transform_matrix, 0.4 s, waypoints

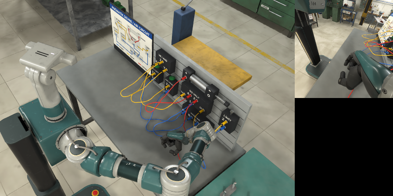R 412 -241 177, -43 -1 -90, -8 100 2, 10, tips 17 29 106, 17 65 108, 7 43 74, -10 40 66, -21 39 59. Base. Camera -71 -716 1277, 41 53 -74, 79 -61 0
matrix: -0.900 -0.075 -0.430 0.412 -0.079 0.997 -0.010 -0.241 0.430 0.024 -0.903 0.177; gripper: 0.010; thumb: 0.017 0.029 0.106; index: 0.017 0.065 0.108; middle: 0.007 0.043 0.074; ring: -0.010 0.040 0.066; little: -0.021 0.039 0.059
base: 0.000 0.000 0.000

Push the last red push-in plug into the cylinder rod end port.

matrix: -0.724 -0.601 -0.339 0.444 -0.537 0.799 -0.269 -0.275 0.433 -0.012 -0.901 0.150; middle: 0.007 0.044 0.074
